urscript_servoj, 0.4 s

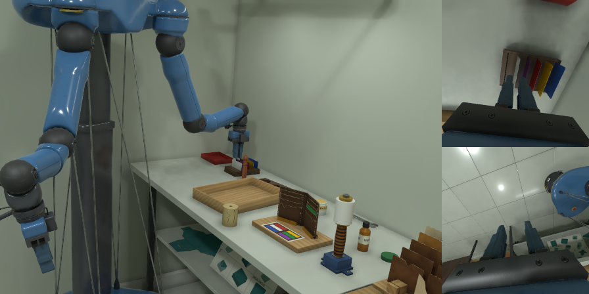R joints 48 33 65 13 -105 -108, 460 -574 908, 8 23 -97, -88 47 4, 38. L joints 87 20 81 0 -101 -109, 103 691 871, 0 0 -100, 36 93 0, 14. Torso joints 737. Base. Camera 1382 -1146 1464, -58 78 -24, 79 61 6
servoj([0.8459, 0.5755, 1.1327, 0.2205, -1.8281, -1.8790]) # right
rq_move(151) # right
servoj([1.5219, 0.3432, 1.4156, -0.0009, -1.7589, -1.8946]) # left
rq_move(217) # left
set_torso([0.737])
set_base([0.000, 0.000, 0.0000])

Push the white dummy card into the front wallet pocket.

servoj([0.8458, 0.5749, 1.1337, 0.2203, -1.8283, -1.8789]) # right
servoj([1.5240, 0.3381, 1.3907, 0.0037, -1.7270, -1.8874]) # left
set_base([0.000, 0.000, -0.0002])
